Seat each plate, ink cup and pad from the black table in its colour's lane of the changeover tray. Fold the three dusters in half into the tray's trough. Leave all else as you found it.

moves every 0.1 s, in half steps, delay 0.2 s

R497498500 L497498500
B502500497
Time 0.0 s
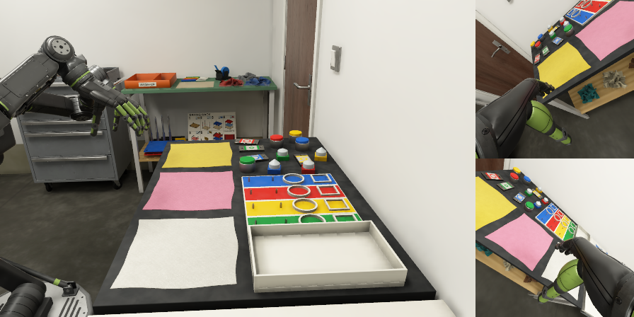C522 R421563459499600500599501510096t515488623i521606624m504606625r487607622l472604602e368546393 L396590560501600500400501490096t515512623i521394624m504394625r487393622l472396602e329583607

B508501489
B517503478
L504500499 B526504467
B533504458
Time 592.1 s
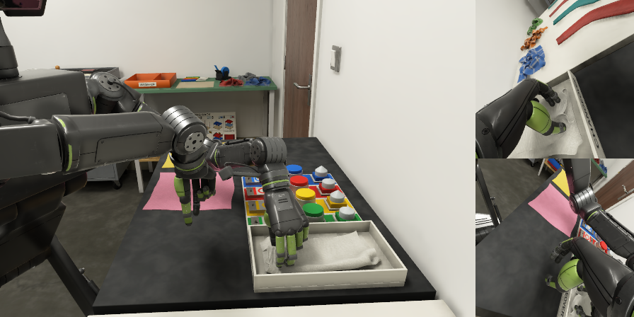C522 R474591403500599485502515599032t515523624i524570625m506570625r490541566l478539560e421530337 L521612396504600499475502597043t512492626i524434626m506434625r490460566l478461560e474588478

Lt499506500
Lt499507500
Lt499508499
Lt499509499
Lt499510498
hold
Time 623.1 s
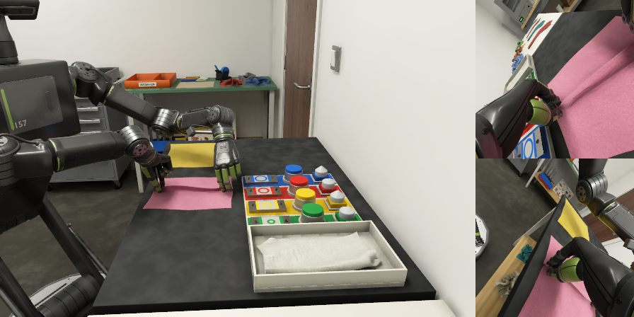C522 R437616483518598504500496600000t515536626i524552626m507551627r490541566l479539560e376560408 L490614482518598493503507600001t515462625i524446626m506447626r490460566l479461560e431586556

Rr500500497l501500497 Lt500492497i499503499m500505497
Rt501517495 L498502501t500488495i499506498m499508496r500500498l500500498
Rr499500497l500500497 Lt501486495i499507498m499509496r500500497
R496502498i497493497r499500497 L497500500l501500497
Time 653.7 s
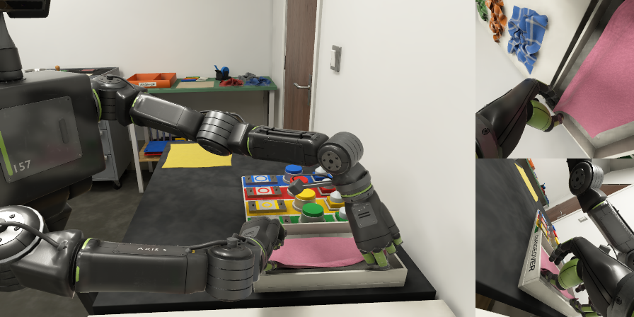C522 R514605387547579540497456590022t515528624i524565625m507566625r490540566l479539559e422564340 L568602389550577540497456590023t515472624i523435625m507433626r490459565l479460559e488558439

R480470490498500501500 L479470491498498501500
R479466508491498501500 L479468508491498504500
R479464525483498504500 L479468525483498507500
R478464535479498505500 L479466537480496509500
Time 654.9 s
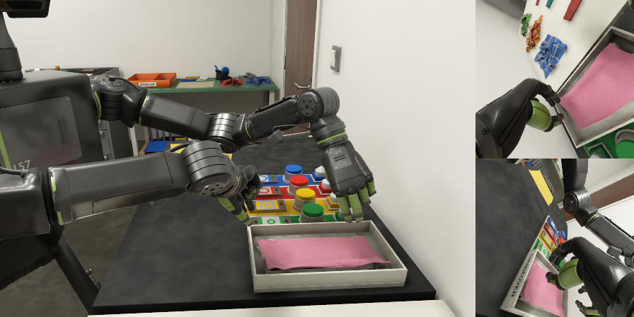C522 R502585398540590515496485599022t515528624i524565625m507565625r490540566l479539559e420540332 L556584400538591515496485599022t515472624i523435625m507434625r490460566l478461559e491566465

L498498497500500500500
hold
hold
hold
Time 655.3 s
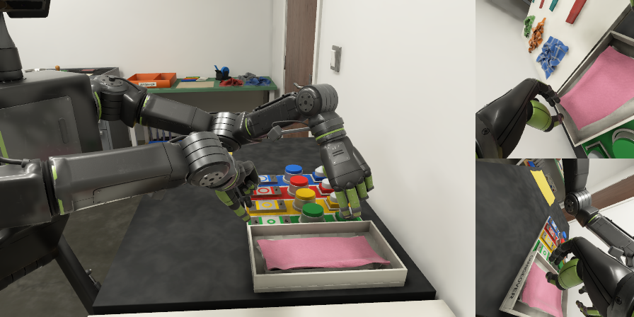C522 R502585397540590515496485599022t515528624i524565625m507565625r490540566l479539559e420540332 L555584400537592515496486599022t515472624i523435625m507434625r490460566l478461559e491566465

R498498501
L497498500
hold
hold
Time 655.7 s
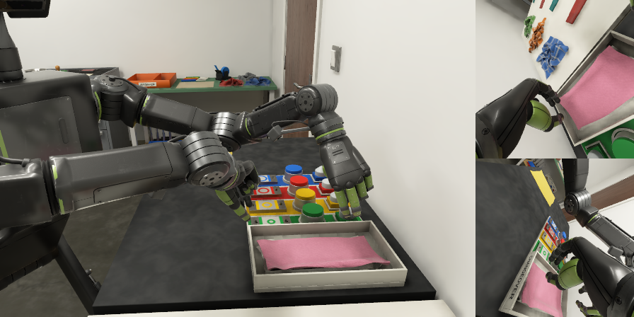C522 R503585398540590515496485599022t515528624i524565625m507565625r490540566l479539559e421541333 L556584400537592515496486599022t515472624i523434625m507434625r490460566l478461559e491566465

B497502500
B488506502
R495496503 B475512504
B463518506
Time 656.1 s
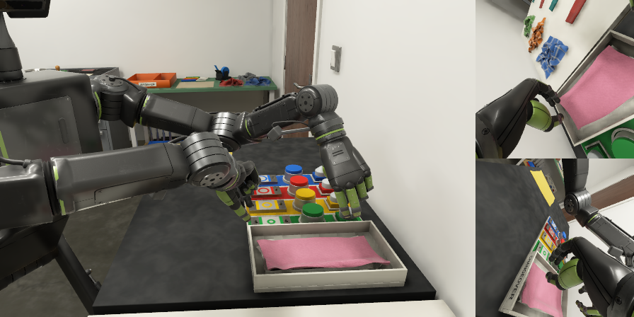C522 R502586399540590516495485599022t515528624i524565625m507565625r490540566l479539559e420540335 L555585402537592515496485599022t515472624i523434625m507434625r490460566l478461559e490566468

B453523506
B448525507
B446525508
B448525508
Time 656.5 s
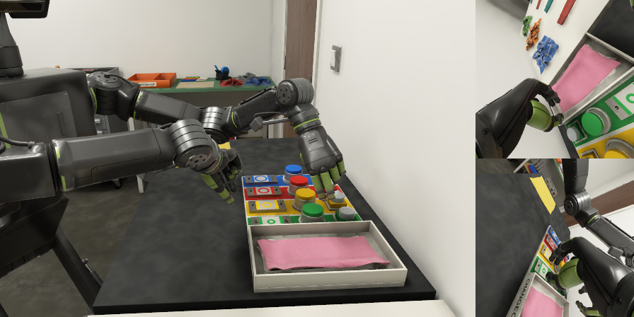C522 R492585417540590516494486599022t515528624i524565625m507565625r490540566l479539559e413540347 L546584421537592515494486599022t515472624i523434625m507434625r490460566l478461559e482566483

B455522506
B464518505
B474512504
B487506502
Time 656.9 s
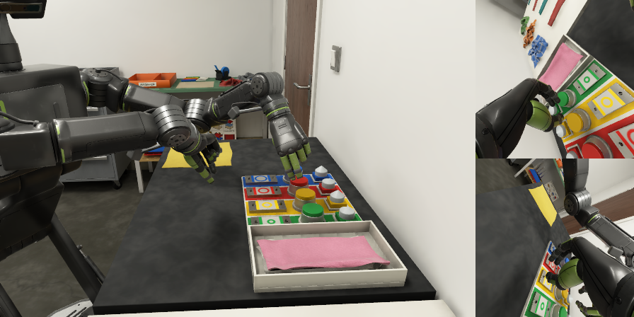C522 R480585443540590516492486599022t515528624i524565625m507565625r490540566l479539559e401541374 L533584447537592516492486599022t515472624i523435625m507434625r490460566l478461559e466566509

B495504501
B494507501
B488514501
B481521502
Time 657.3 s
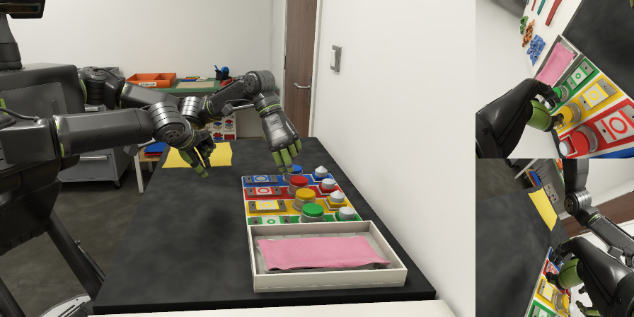C522 R478585446540590517491485598022t515528624i524565625m507565625r490540566l479539559e399541377 L531584451536592517492486599022t515472624i523434625m507434625r490460566l478461559e464566512

B474528504
B468534505
B465539505
B461542505
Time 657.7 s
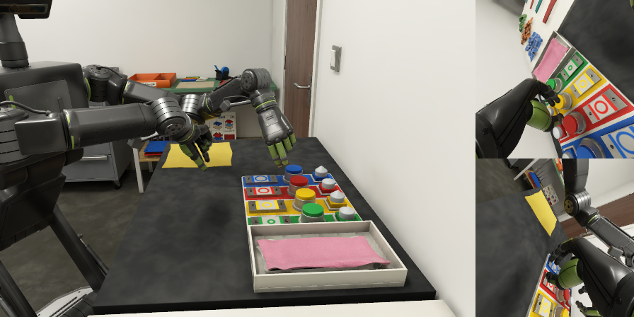C522 R474585464540590517490485598022t515528624i524565625m507565625r490540566l479539559e397540394 L527584470536592517490486598022t515472624i523434625m507434625r490460566l478461559e460566532

B458545505
B456548506
B454550506
B453551507
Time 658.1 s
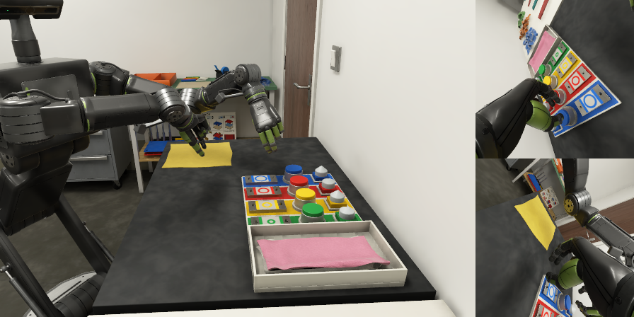C522 R470585492539590518488485598022t515528624i524565625m507565625r490540566l479539559e393540421 L522584498536592517489486598022t515472624i523434625m507434625r490460566l478461559e454566559

B453551506
B455549506
B458546506
B460543506
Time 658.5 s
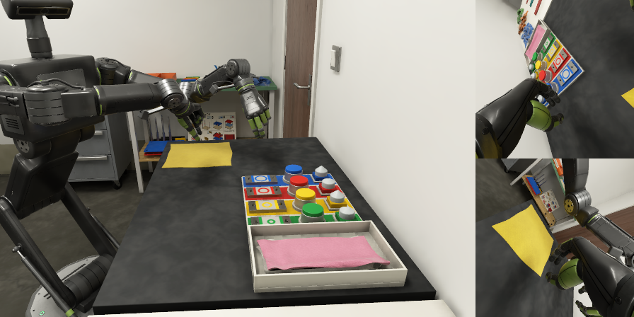C522 R463585524539590518487486598022t515528624i524565625m507565625r490540566l479539559e388540451 L516584532536592518487486598022t515472624i523434625m507434625r490460566l478461559e446566590

B464540505
B468535504
B473529504
B479523503
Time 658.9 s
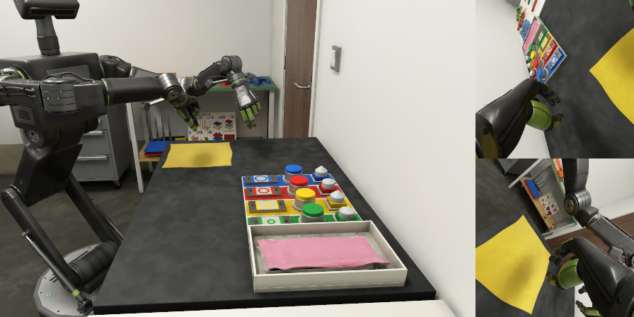C522 R458585549539590519485486598022t515528624i524565625m507565625r490540566l479539559e383541475 L510584557535592518486486598022t515472624i523434625m507434625r490460566l478461559e439566614

B485517502
B491510501
hold
hold
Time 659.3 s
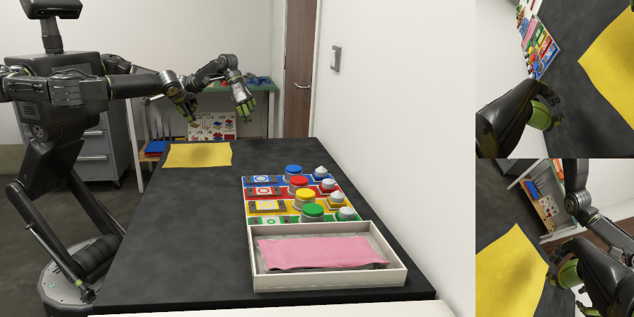C522 R455585560538590519484486598022t515528624i524565625m507565625r490540566l479539559e381541486 L507584569535592519485486598022t515472624i523434625m507434625r490460566l478461559e436566625

R490504497498502504500t500497500i500503500m500503500 L491504494498502504500t500503500i500497500m500497500 B500500500
R482510498491502509500t500485500i500515500m500514500 L482510496493502507500t500515500i500485500m500485500
R475514503488502511500t500474500i500525500m500525500 L476514497488502511500t500526500i500474500m500475500
R470520502486504515500t500475500i500525500m500523500 L473518493488504514500t500525500i500475500m500475500
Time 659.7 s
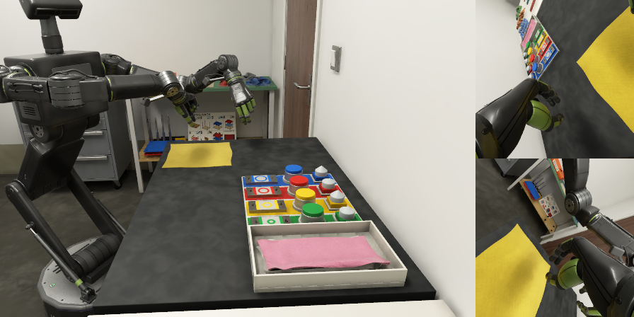C522 R454587559537591518486486598025t515527624i524567625m507567625r490540566l479539559e381540486 L507586567533593517486487598025t515473624i523433625m507433625r490460566l478461559e436566625

R468522496486506518500m500516500 L472522485486504515500
R469524490486506518500 L470526482486504515500
R467526492486504518500 L470526482487504516500i500499500
R467524494486504518500 L468526483486506518500
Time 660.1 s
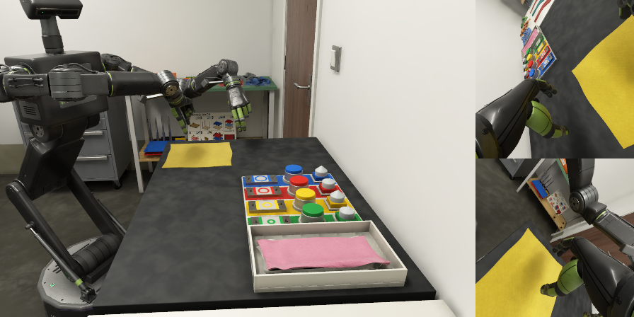C522 R448592558526596507490496599077t515501625i524593625m507592625r490540566l479539559e381537487 L501590565524597507489496599078t515499624i523406625m507406626r490460566l478461559e435570627

R468524496486506518500 L468524486484506516500
R468524496486506518500 L469524488484504516500
R468526496486504518500 L470526485486504518500
R472526495486504518500 L472528485487504516500
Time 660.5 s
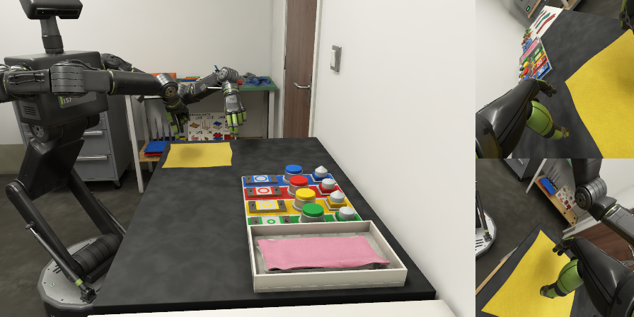C522 R440598556512599493494507600079t515499624i524594625m507594626r490540566l479539559e382533489 L494597561511599493493507600080t515501624i523406625m507405625r490460566l478461559e432577627

R477530495489504515500 L478530486489504513500
R482534496494502509500 L483534493493502507500
R489534498 L489534495
R494532499498500501500 L493530497
